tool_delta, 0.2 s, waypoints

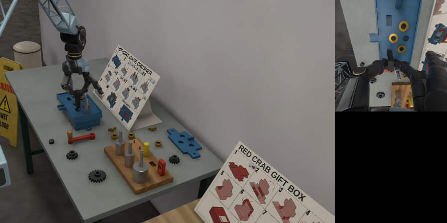R -331 804 1426, 3 100 2, 86 -4 51, 10, tips 0 -19 175, 30 98 175, 0 14 178, -30 100 175. Base. Camera 973, 5 52 85, 100 -10 0

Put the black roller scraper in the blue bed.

R500498503500500499490t500518493i500501500m500474487r500500500 B500500500
